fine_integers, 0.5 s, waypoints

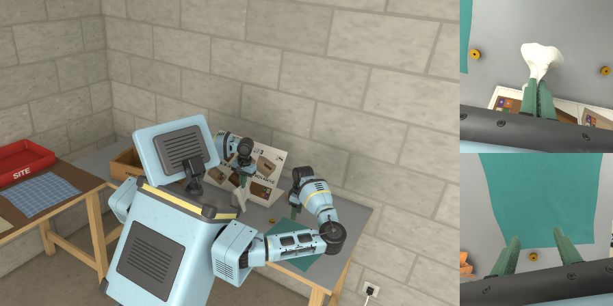R 495 -301 133, 0 -1 -100, -100 0 0, 53. L 512 -9 162, 0 0 -100, -1 100 0, 3. Base. Camera -798 -701 1137, 76 45 -48, 53 -84 6
49476,-30150,13300,22144,-22239,95,5266,51230,-884,16171,86,-31376,57,270,0,0,0

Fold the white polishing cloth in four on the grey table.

49482,-30117,13283,22143,-22244,114,5266,51192,2126,15327,91,-31376,62,394,1,-3,0
